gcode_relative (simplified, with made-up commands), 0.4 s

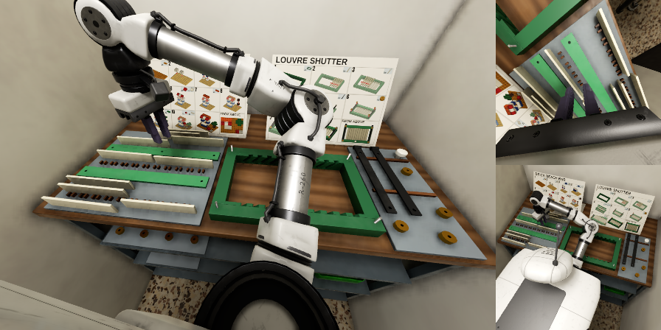R 544 313 985, 0 0 -100, -97 23 0, 18. Base. Camera 249 18 1241, 68 16 -72, 22 -97 0

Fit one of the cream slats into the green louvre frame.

G91 G1 X19.6 Y-1.6 Z-44.1 A-0.2 B-0.2 C15.9 S18.5
